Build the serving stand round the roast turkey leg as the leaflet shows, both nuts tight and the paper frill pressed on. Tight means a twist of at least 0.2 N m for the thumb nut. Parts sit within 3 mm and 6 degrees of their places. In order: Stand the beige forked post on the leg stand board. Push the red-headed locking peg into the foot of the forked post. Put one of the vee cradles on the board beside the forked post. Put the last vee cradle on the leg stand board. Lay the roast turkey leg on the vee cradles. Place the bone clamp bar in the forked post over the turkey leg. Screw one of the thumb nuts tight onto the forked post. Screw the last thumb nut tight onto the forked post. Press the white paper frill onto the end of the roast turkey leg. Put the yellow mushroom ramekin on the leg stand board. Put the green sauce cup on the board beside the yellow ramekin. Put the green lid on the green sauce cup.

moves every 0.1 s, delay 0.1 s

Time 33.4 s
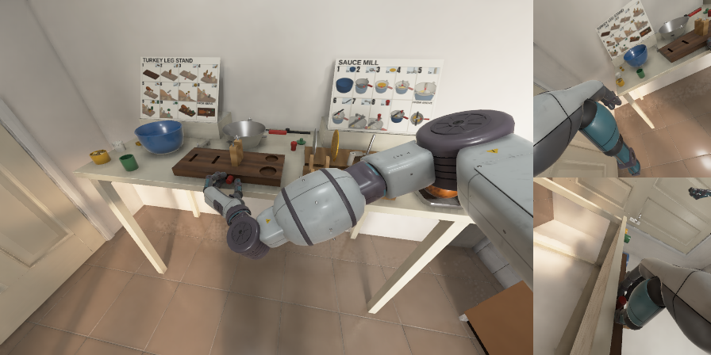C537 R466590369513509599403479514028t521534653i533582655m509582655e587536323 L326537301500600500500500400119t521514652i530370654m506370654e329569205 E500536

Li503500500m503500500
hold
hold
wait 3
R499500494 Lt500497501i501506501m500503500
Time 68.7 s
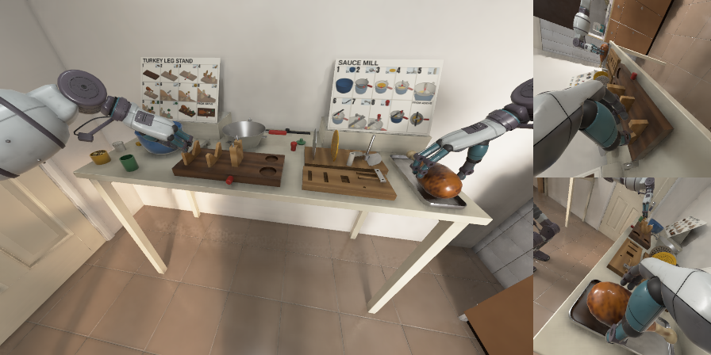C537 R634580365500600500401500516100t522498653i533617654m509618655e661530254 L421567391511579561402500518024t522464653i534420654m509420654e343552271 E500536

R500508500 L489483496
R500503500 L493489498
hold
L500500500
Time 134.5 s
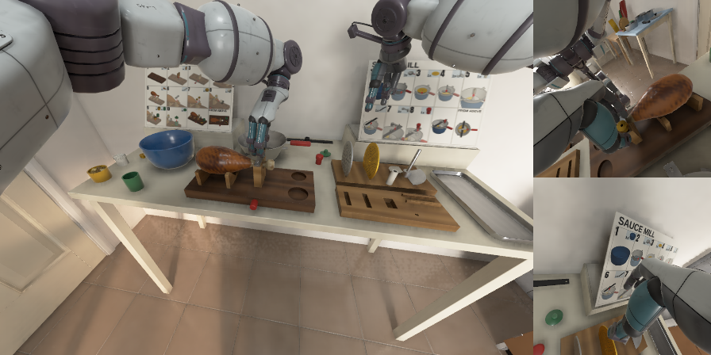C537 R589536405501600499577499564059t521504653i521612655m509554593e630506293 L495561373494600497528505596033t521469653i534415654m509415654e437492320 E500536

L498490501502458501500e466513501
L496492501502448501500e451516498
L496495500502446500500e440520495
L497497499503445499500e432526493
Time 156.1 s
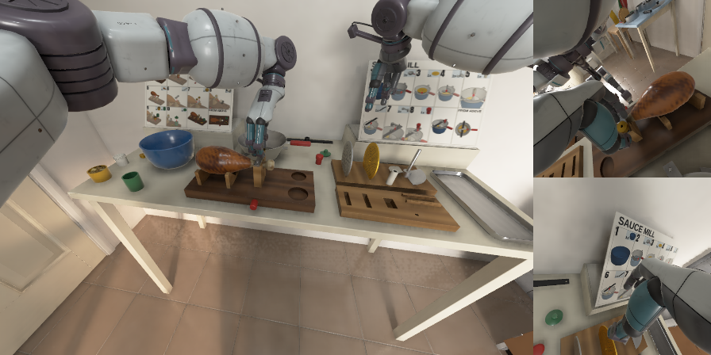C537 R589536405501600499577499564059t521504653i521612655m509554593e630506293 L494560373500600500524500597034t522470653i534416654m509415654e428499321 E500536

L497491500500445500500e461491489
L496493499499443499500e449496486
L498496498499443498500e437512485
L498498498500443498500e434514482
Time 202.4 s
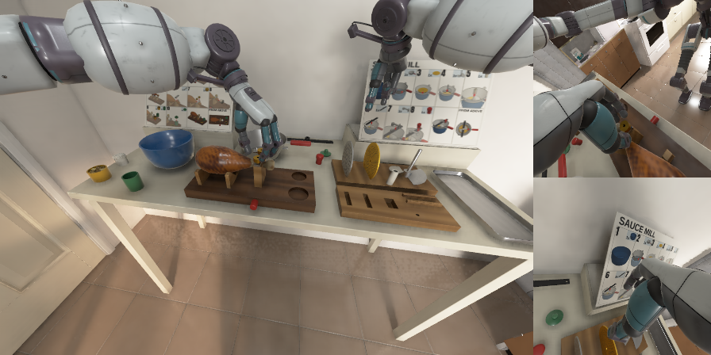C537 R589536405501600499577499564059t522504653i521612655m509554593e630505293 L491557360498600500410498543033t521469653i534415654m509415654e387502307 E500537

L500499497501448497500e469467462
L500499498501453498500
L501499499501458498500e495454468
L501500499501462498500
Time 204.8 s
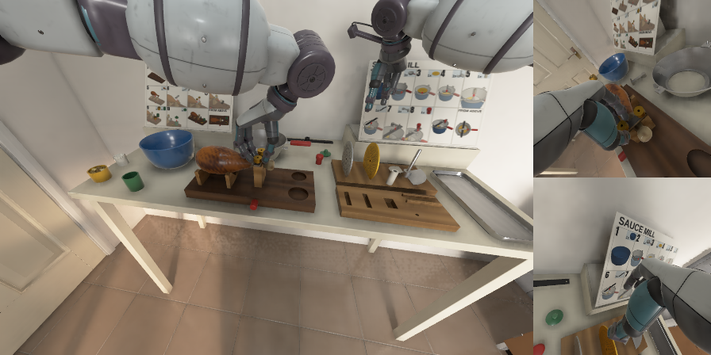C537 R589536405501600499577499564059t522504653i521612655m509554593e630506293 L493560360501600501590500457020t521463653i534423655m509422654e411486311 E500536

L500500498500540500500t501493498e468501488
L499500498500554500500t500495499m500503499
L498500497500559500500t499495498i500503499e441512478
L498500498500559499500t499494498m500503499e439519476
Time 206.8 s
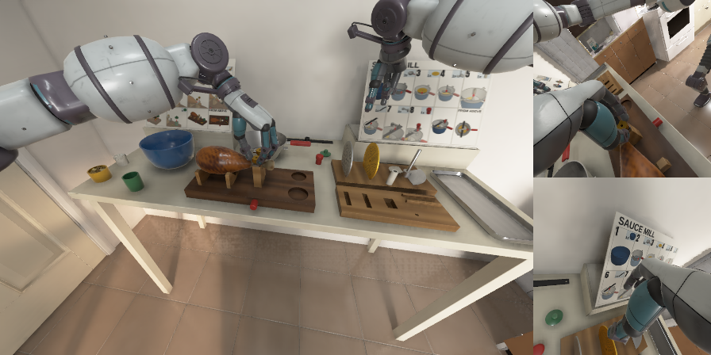C537 R589536405502600499577499564059t521504653i521612655m509554593e630506293 L491561360501600501410500543015t521460653i533425654m508424654e379526308 E500536

L502499502500561502500e560491530
L502500502500560502500e559491526
L503500502500558503500e556481520
L503500501500553503500e547461511
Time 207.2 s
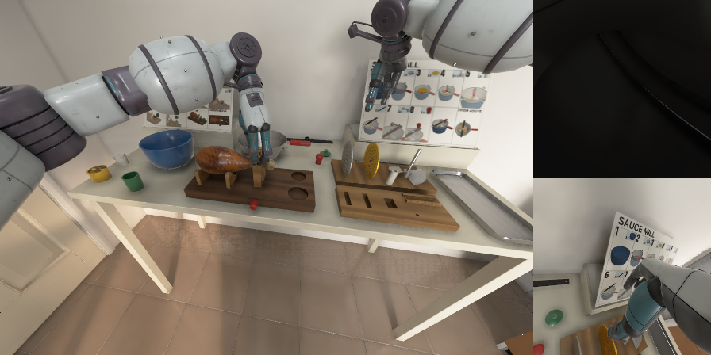C537 R589535405501600499577499564059t521504653i521612655m509554593e630505293 L491560361502600501471500596015t521460653i533425654m508424654e400525319 E500536

L503499500501546502500e538435500
L501499499501538502500t500494498i500503499m500503499e532433494
L500498499500524502500t500499500i500501500m500501500e523454494
L499499500500512502500t500501500i500499500m500499500
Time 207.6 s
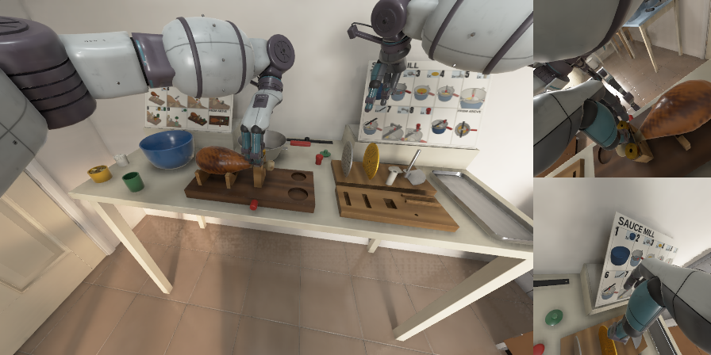C537 R589536406501600499577499564059t521504653i521612655m509554593e630505293 L492561361501600500530499595015t521460653i534425654m508424654e415506321 E500536

L499499501
Li500499500m500499500
Lt500501500i500499500m500499500
Lt500504500i500496500m500496500
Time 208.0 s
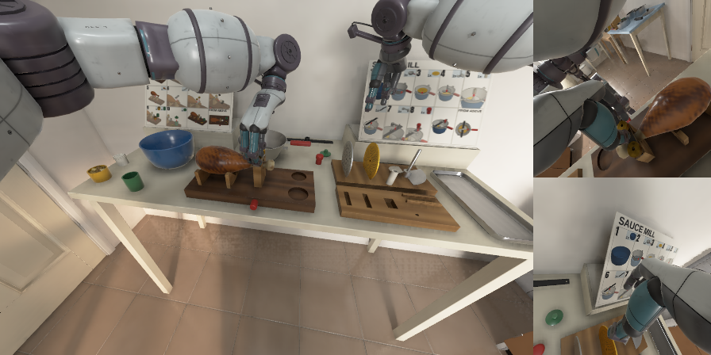C537 R589536405501600499577499564059t521504653i521612655m509554593e630506293 L492560361500600500535500594018t521462653i534423655m508422654e418501320 E500536

Lt500508500i500492500m500492500
Lt500506500m501493500
Lm501497500
L500499500500498500500
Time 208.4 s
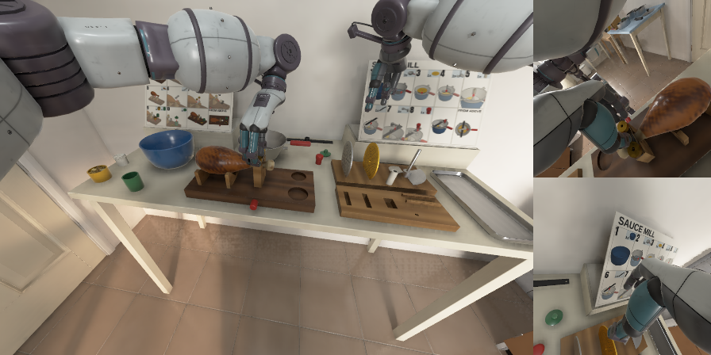C537 R589536405501600499577499564059t521504653i521612655m509554593e630506293 L492560361500600500535500594033t521469653i534416655m509415654e418501320 E500536

L500496500500480499500e490496496
L499492501500459499500e476494491
L497491501500445499500e464493487
L497494500500442499500e453503485
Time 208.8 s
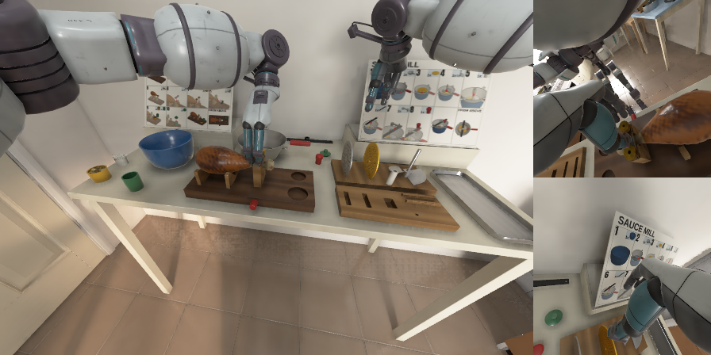C537 R589536405501600499577500564059t521504653i521612655m509554593e629506293 L492558361500600501501499600033t521469653i534415655m509415654e414500318 E500536

L497497499499441499500e443517483
L498498498499441498500e438521479
L498499498499441498500e439508471
L499499498500442498500e446490465
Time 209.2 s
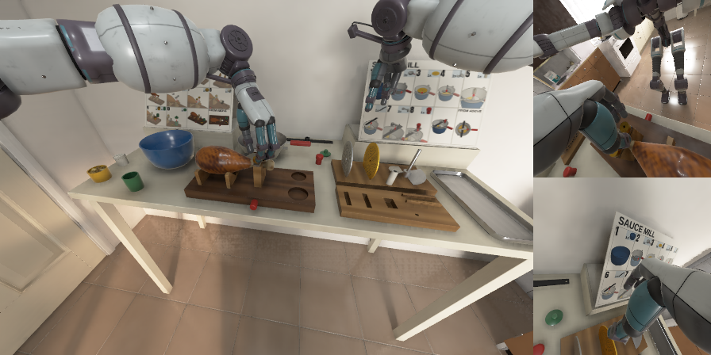C537 R589536405501600499577499564059t521504653i521612655m509554593e630506293 L491557360498600501428498569033t521469653i534415655m509415654e395503312 E500536

L500498497501443498500
L500499497501445497500e462472461
L501499498501450497500
L501499499501456498500e487458467
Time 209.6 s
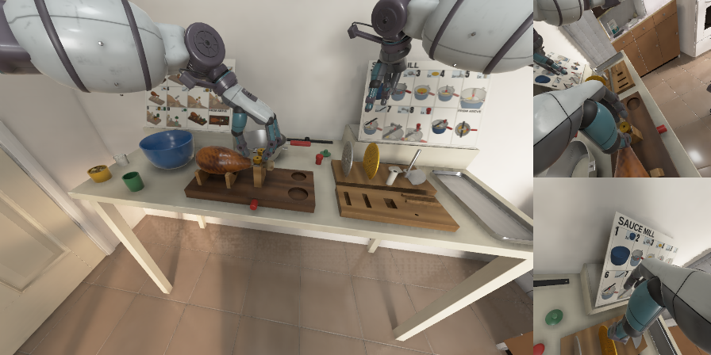C537 R589536405501600499577499564059t521504653i521612655m509554593e630506293 L491557360498600500400498499033t521469653i534415655m509415654e377496299 E500536

L501500498501459498500
L501500498501463498500
L501500498501468499500e510462480
L501500499501471500500e507479489
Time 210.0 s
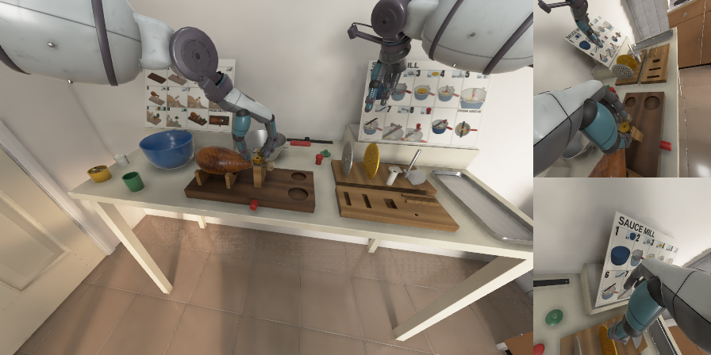C537 R589536406501600499577499564059t521504653i521612655m509554593e630506293 L491558359500600500415500447033t521469653i534415655m509415654e376478287 E500536

L501501499500472500500e504492496
L501501500500470500500e505495500
L501500500501468500500e508495503
L502499500501466501500e510500509
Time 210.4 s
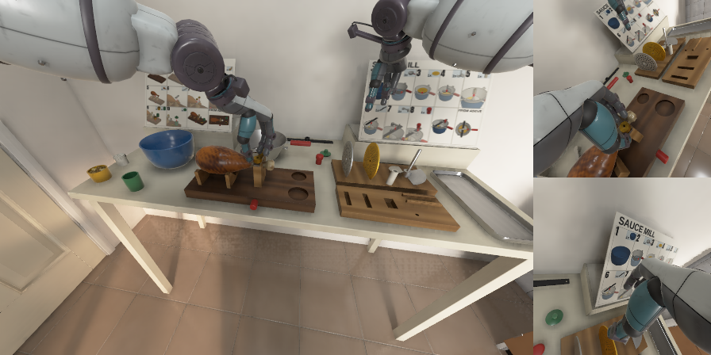C537 R589536405501600499577499564059t521504653i521612655m509554593e630506293 L492557359501600499443500418033t521469653i534415655m509415654e378473284 E500536

L502501499501463501500e512508517
L502501500500456501500e517520529
L502501502500450501500e524527538
L502501502500447501500e533537546
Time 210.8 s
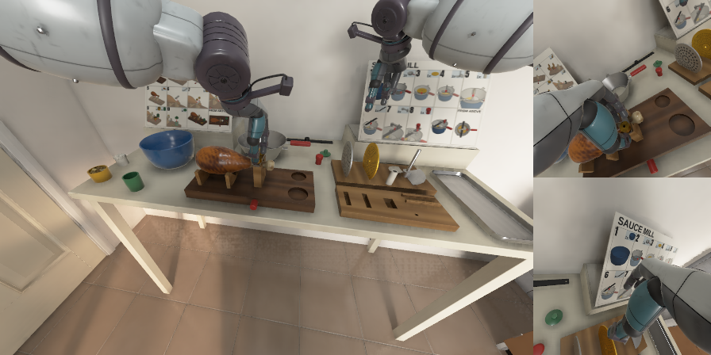C537 R589536405501600499577499564059t521504653i521612655m509554593e630506293 L492557359501600499494500400033t521469653i534415655m509415654e382476291 E500536

L502502502500445501500e542533545
L502504501500443502500
L501505502500444502500t501499501i500502500m500501501e558495525
L501507501500456503500t501496501i500505500m500504501e549490516
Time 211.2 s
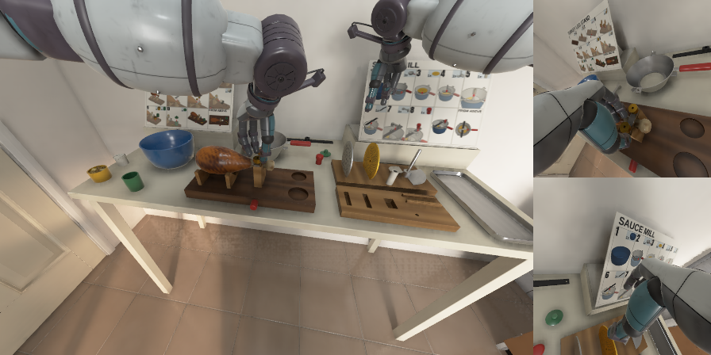C537 R589536405502600499577499564059t522504653i521612655m509554593e630506293 L493558360502600500565499424033t521469653i534415655m509415654e397488306 E500536

L500509501499469502500t500492500i500505500m500508500e533496511
L500507500499481502500t500494500i500505500m500506500
L499504501500489501500t500495500i500505500m500501500
L500501500500498501500t500500499i500501500m500501500
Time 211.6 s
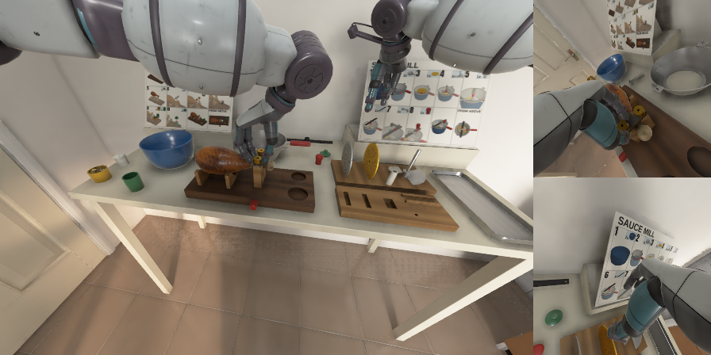C537 R589536405501600499577499564059t521504653i521612655m509554593e630506293 L493561360501600500590500455020t521462653i534421655m509421655e410486311 E500536

L500500500500507501500t500497499i499501500m500503499
L500500499500527500500t501496498i499501499
L500500498500546500500e460502485
L498500497500558500500t500495499i500502499m500504499
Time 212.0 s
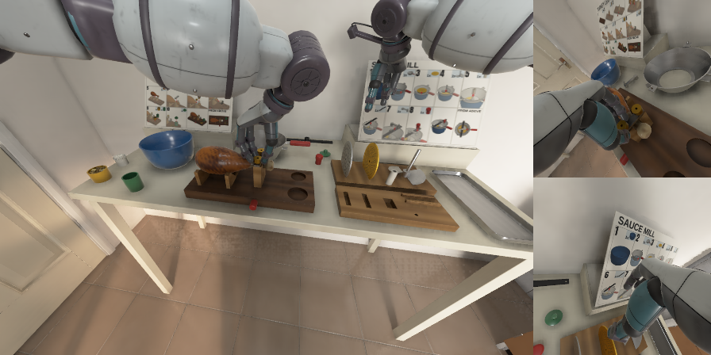C537 R589536405501600499577500564059t521504653i521612655m509554593e629506293 L493561360500600500578500437018t522461653i533423654m509422655e408486311 E500536

L498499497500560500500t499494499e440513476
L498499498500558499500t499493498i500503499m500505498e438521475
L499499499501556498500t499491498i500504499m499506498e443525475
L498499499501552498500t499490498i499505499
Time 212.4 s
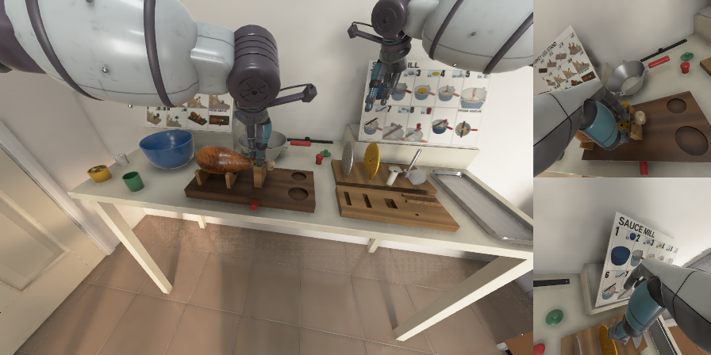C537 R589536405501600499577499564059t521504653i521612655m509554593e630506293 L493561359498600500509500400017t523460652i533423654m509422655e387490303 E500536

L497499499500548498500m500507498e460527481
L498499500500545498500t499490497m500507497
L498499501500542498500e475525489
L499500500500540498500
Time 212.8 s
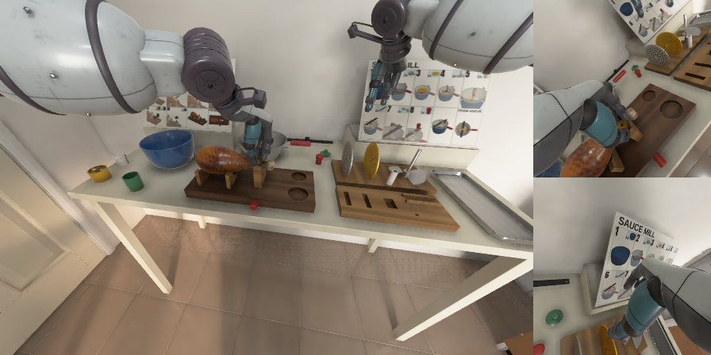C537 R589536405501600499577499564059t521504653i521612655m509554593e630506293 L492561359498600501446500416016t523459653i533423654m509423655e371500295 E500536

L499499501499539499500e490530502
L499499501499539499500e496540509
L498499501499540499500
L499500501499541499500t498491497
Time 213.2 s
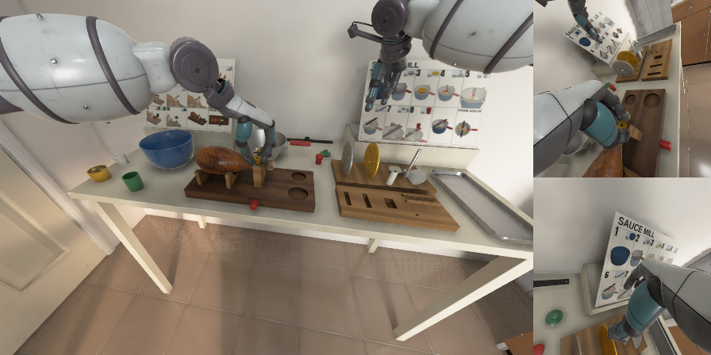C537 R589535405501600499577499564059t521504653i521612655m509554593e630505293 L491561359499600501411500455016t523459653i533424654m509423655e367512296 E500536

L499499501499543500500e517523519
L500499501499546500500
L500499502499550501500e536516529
L501500502499555501500
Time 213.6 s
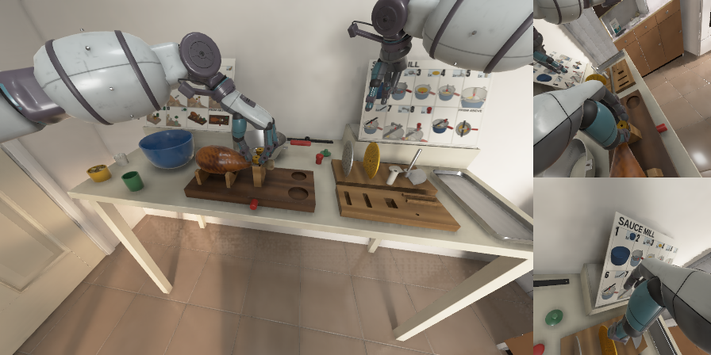C537 R589535405502600499577499564059t521504653i521612655m509554593e630505293 L491560360500600501401500515016t522460653i533424654m509423654e373523303 E500536

L501499502499559501500e554508534
L502500502499560501500e557497531
L502499502500560502500e561489529
L503499502500560502500e558486523
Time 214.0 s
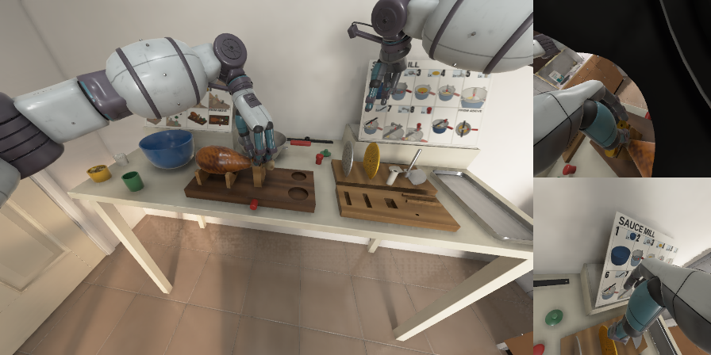C537 R589536405502600499577499564059t521504653i521612655m509554593e630505293 L491561360502600501441500581016t521460652i533424654m509423654e391527315 E500536

L503499501500557502500e551475516
Re500500500 L503500500500550503500e542450506
L502499499501544503500m500506498e536432497
L500498499501533502500t500496499i500502499m500503499e527440493
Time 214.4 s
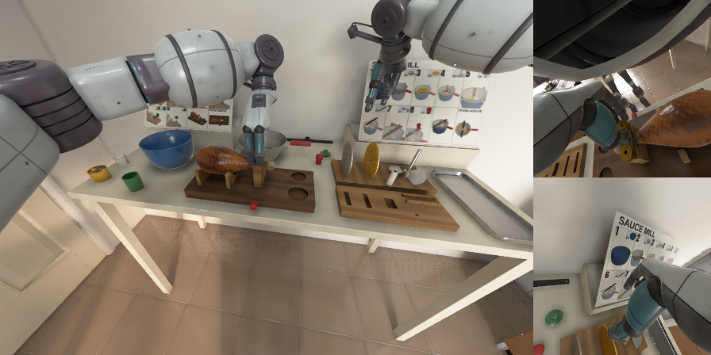C537 R589536405501600499577499564059t522504653i521612655m509554593e630506293 L492561361502600500512500599016t521460652i533424654m509423654e410517321 E500537

L500498500501519502500t501500500i500499500m500500499e517464494
L499498501500507501500t500501500m500499500
L499499500500502501500i500499500
Lt499500500i500499500m500499500
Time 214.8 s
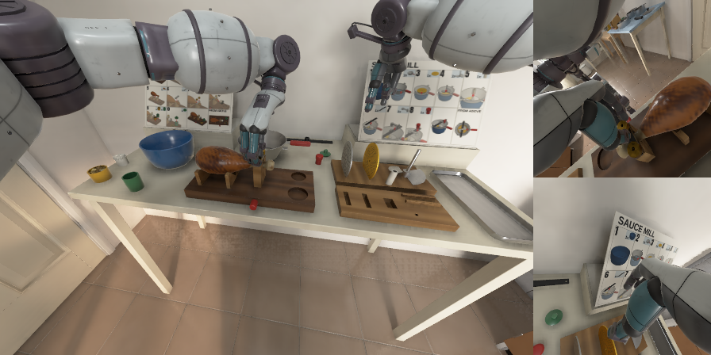C537 R589536405501600499577499564059t521504653i521612655m509554593e630505293 L492561361500600500535500594019t522462653i533423654m509421654e418501320 E500536

Lt500501500i500498500m500498500
Lt500505500i500494500m500494500
Lt500508500i500494500m500494500
Lt500506500i500495500m500496500
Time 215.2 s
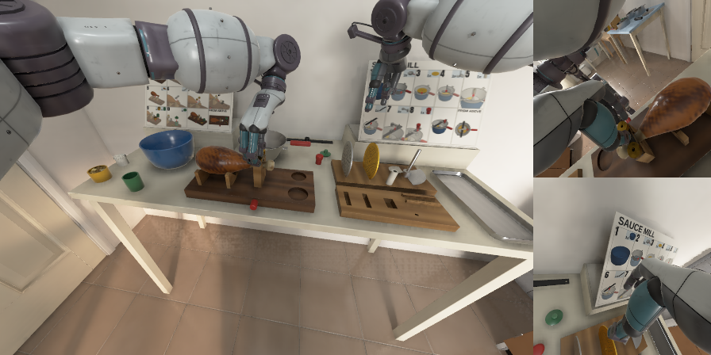C537 R589536405501600499577499564059t521504653i521612655m509554593e630505293 L492560361500600500536500593027t522465653i533419654m509417655e418501320 E500536

L500499501500495500500
L500495501500476500500e489495495
L499491501500455499500e476494492
L497491501500444499500t500501501e460494485
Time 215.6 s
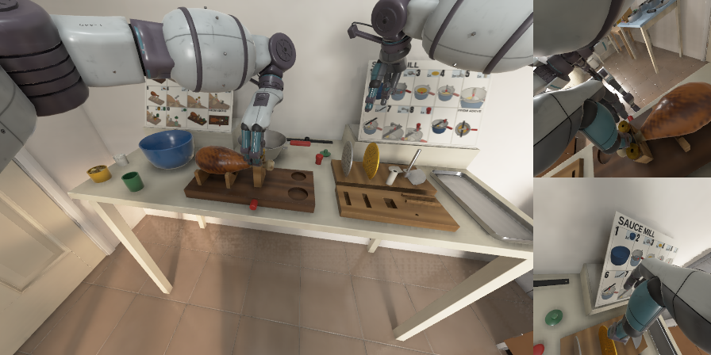C537 R589536405501600499577499564059t521504653i521612655m509554593e629505293 L492559361499600501516499599033t521469653i533415654m509415655e416500319 E500536

L496495499500441499500e450506485
L497497498499441499500e442519483
L498498498499441498500
L499500499500442497500
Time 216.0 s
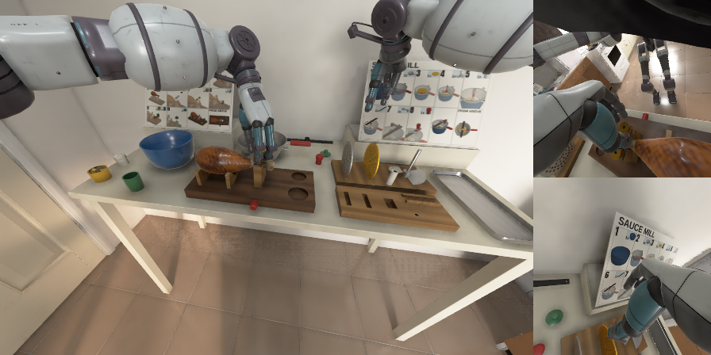C537 R589536405501600499577499564059t521504653i521612655m509554593e630505293 L491557361498600500440498580034t521470654i533415654m509415655e399501314 E500536

L499499498501442497500e446489464
L500499497500444498500
L500498497500446498500e465469461
L501499498501451498500
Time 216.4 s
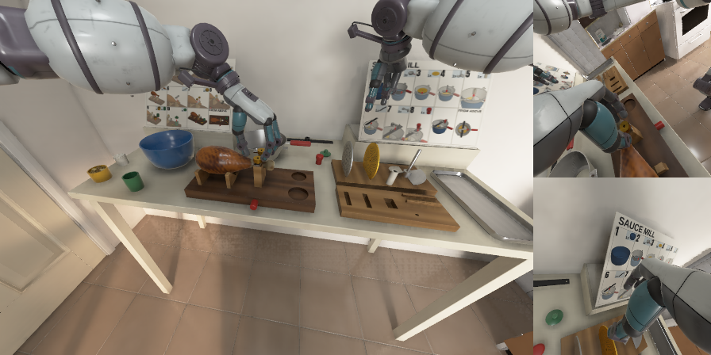C537 R589535405501600499577499564059t521504653i521612655m509554593e630505293 L491557360498600499401498514034t521470654i533415654m509415655e380499301 E500536

L501499498502456498500e488456466
L501500498501460498500e501450469
L501499498501465498500
L501500498501469499500e509466482
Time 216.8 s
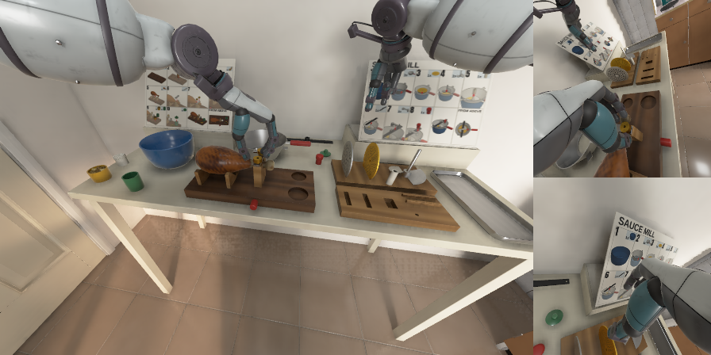C537 R589536405501600499577499564059t522504653i521612655m509554593e630505293 L491557360500600499411499455034t521470654i533415654m509415655e375482289 E500537

L501500499501471500500e504484491
L500502500501471500500e502495498
L500501500501470500500e505496501
L501500500501468500500e509497505
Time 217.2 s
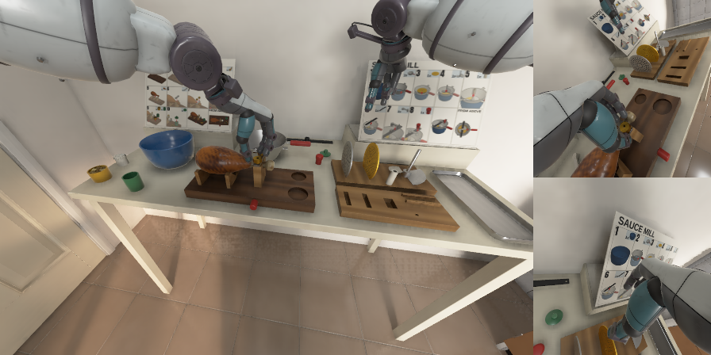C537 R589536405501600499577499564059t521504653i521612655m509554593e630506293 L492558359500600500436500424034t521470654i533415654m509415655e378473284 E500536

L502500500501466501500e511502511
L502501500500462501500e513512520
L502501500500455501500e519520530
L502501501500449501500e527529540
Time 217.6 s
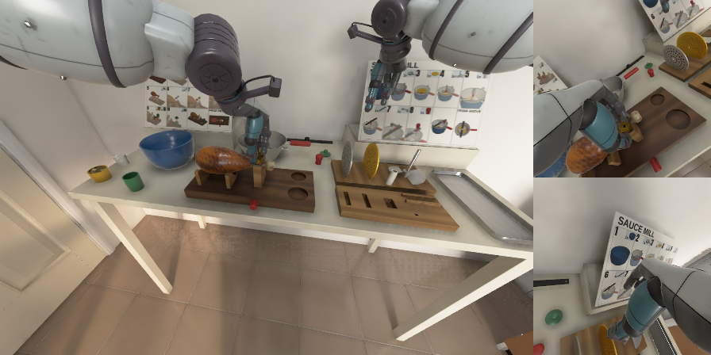C537 R589536405501600499577499564059t521504653i521612655m509554593e630505293 L492557359501600500480500402034t521470654i533415654m509415655e381474288 E500536

L502501502501446501500e535538547
L502502502500444501500e544530544
L502504502499443502500
L502505502499446502500t500496500i500501501m500503500e558492523
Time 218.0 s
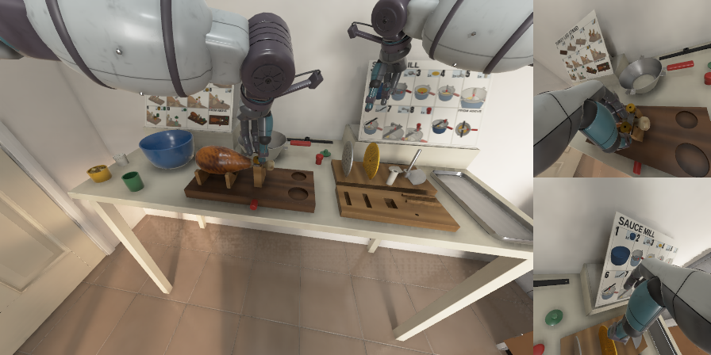C537 R589536405502600499577499564059t522504653i521612655m509554593e630505293 L492557360503600500552499415034t521470654i533415654m509415655e392487304 E500536

L501508501500458503500t500494500i500504501m500506500e546491515
L500508501500471502500t500494500i500508500e531496510
L499506500500483502500t500494500m500505500
L499503500500491501500t500495500i500506500m500505500
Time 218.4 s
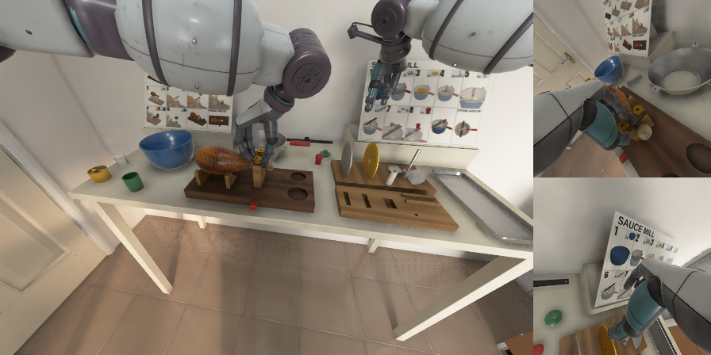C537 R589536405501600499577499564059t521504653i521612655m509554593e629506293 L493561360501600501588499453022t521464654i533421655m509420655e409486311 E500536

L500501500500499501500t500497499i500501500m500501500
L500500500499511501500t500494498i500502499m500502499
L500501499500532501500t501489497i499504498m500504498e475499490
L500500498500549500500t501489497i499505498
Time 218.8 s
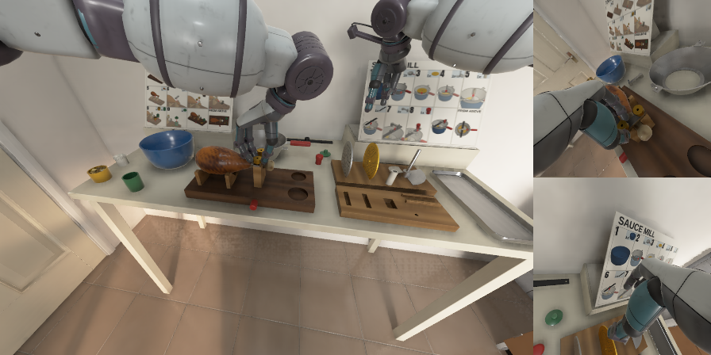C537 R589536405501600499577499564059t521504653i521612655m509554593e629506293 L493561360500600500585500448018t522461653i534423655m509422655e410486311 E500536

L499500497500558499500t501489497m500505498e443510479
L498500498500559499500i499506499e439517477
L497499498501558499500t500490497i499506498
L498500498501556499500e443526475
